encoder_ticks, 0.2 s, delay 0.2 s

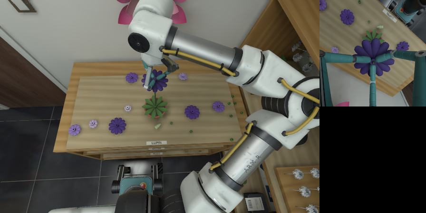R joints 136 44 -98 115 122 -96 -26, 511 -152 1070, 0 0 -100, -11 99 0, 12, tips 0 -12 167, 12 7 167, -10 6 168. Torso joints 242. Base. Camera 175 -148 1587, 40 -3 -91, -4 -100 2
3594,2550,935,3351,3437,956,1750,12,0,-12,167,12,7,167,-10,6,168,242,0,0,2048

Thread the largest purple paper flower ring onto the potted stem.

3553,2566,901,3404,3384,1012,1766,0,0,-10,166,8,4,165,-8,6,167,243,0,0,2048
